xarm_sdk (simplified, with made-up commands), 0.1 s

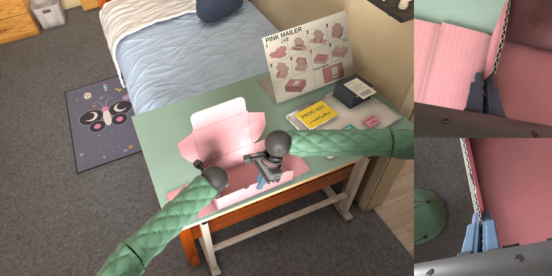R 741 2 54, -1 33 -95, 100 2 -1, 3. L 819 169 18, 41 1 -91, 2 -100 0, 3. Base. Camera 123 327 1129, 64 -16 -75, -36 -93 -10
right.set_servo_cartesian([741.1, 1.8, 54.1, -179.5, -19.1, 90.9])
right.set_gripper_position(20)
left.set_servo_cartesian([819.4, 168.9, 17.9, 180.0, -24.5, 1.4])
left.set_gripper_position(24)
base.move(0.0, 0.0, 0.0)

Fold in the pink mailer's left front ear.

right.set_servo_cartesian([741.4, 2.2, 53.4, -180.1, -19.1, 91.5])
right.set_gripper_position(0)
left.set_servo_cartesian([819.7, 168.8, 15.1, 179.7, -24.0, 1.5])
left.set_gripper_position(124)
